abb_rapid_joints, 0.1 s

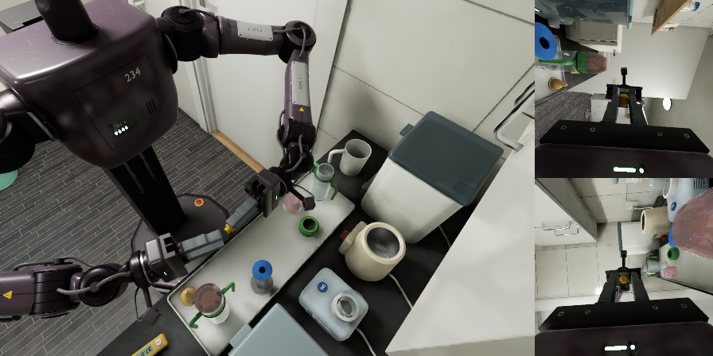R joints 73 81 -104 129 16 16 -24, 457 -82 245, 47 88 -2, 1 -2 -100, 26. L joints 75 53 -96 107 2 38 -20, 461 -34 245, -5 -100 -2, -2 -2 100, 18. Torso joints 736. Base. Camera 654 -191 775, -33 45 -83, 79 62 2
T_ROB_R: MoveAbsJ [72.9,80.9,-104.1,129.2,15.7,16.2,-23.6], vmax, fine, tool0;
T_ROB_R: g_MoveTo 25.6;
T_ROB_L: MoveAbsJ [75.1,53.1,-96.4,107.3,2.4,38.4,-20.0], vmax, fine, tool0;
T_ROB_L: g_MoveTo 18.4;
Set_torso [736.1];
Set_base [0.0,0.0,0.0];

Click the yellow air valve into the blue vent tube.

T_ROB_R: MoveAbsJ [74.4,84.2,-103.3,129.5,9.9,17.6,-26.0], vmax, fine, tool0;
T_ROB_R: g_MoveTo 29.6;
T_ROB_L: MoveAbsJ [78.6,53.3,-97.3,107.7,-2.7,36.5,-19.8], vmax, fine, tool0;
T_ROB_L: g_MoveTo 0.1;
Set_base [-0.1,0.0,0.0];
